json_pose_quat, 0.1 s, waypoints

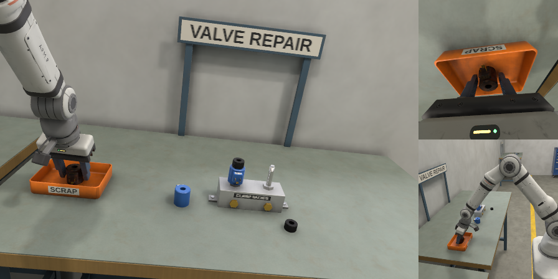R 642 -17 28, 35 -1 -94, 5 100 1, 48. Base. Camera -51 -286 443, 92 -7 -38, -3 -99 12
{"arm": {"position": [0.642, -0.017, 0.028], "rotation": [0.180, 0.025, 0.983, -0.001], "gripper": 0.048}, "base": [0.000, 0.000, 0.000]}

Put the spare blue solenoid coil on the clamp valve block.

{"arm": {"position": [0.640, -0.017, 0.032], "rotation": [0.178, 0.021, 0.984, 0.001]}}
